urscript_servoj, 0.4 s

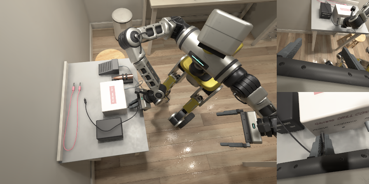R joints 108 6 -128 113 -119 83 143, 450 -87 49, 61 -34 -71, -49 -87 0, 11. L joints -27 61 79 142 -61 87 -4, 271 284 279, 57 -55 -61, -68 -73 2, 110. Torso joints 326. Base. Camera 631 162 903, -28 -31 -91, -78 63 3
servoj([1.8894, 0.1052, -2.2420, 1.9718, -2.0772, 1.4469, 2.4917]) # right
rq_move(230) # right
servoj([-0.4799, 1.0638, 1.3730, 2.4716, -1.0609, 1.5185, -0.0622]) # left
rq_move(0) # left
set_torso([0.326])
set_base([0.000, 0.000, 0.0000])

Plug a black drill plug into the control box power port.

servoj([1.8672, 0.1365, -2.2362, 1.9488, -2.1049, 1.4486, 2.4550]) # right
rq_move(255) # right
servoj([-0.4801, 1.0694, 1.3710, 2.4699, -1.0618, 1.5157, -0.0597]) # left
